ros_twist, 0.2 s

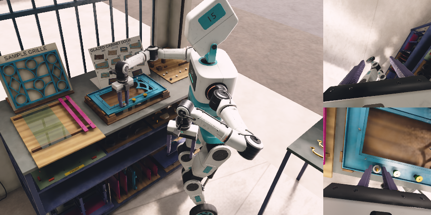R 532 -94 74, 0 0 -100, -77 -64 0, 37. L 260 419 169, 0 0 -100, 94 -35 0, 95. Base. Camera 465 1294 1123, -10 -78 -61, -100 9 4

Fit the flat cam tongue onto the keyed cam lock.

right_twist: {linear: {x: 0.000, y: -0.001, z: 0.091}, angular: {x: 0.00, y: 0.00, z: 0.00}}
right_gripper: {position: 0.037}
left_twist: {linear: {x: 0.000, y: 0.000, z: 0.000}, angular: {x: 0.00, y: 0.00, z: 0.00}}
left_gripper: {position: 0.095}
cmd_vel: {linear: {x: 0.000, y: 0.000}, angular: {z: 0.00}}
